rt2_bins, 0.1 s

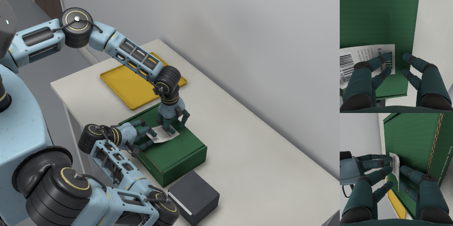R 433 27 123, 86 0 -51, -51 -1 -86, 14, tips 19 -15 131, 19 15 131, -19 14 130, -19 -15 131. L 542 27 103, 13 0 -99, 99 0 13, 22, tips 19 19 131, 19 -19 131, -19 -19 131, -19 19 131. Base. Camera 23 -629 1020, 42 56 -72, 80 -60 1

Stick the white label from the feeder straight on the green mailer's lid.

0 128 128 128 128 128 128 224 128 128 128 128 128 128 128 129 129 128 128 128 128 128 128 128 128 128 199 128 128 128 128 127 127 128 128 128 128 128 128 128 128 128
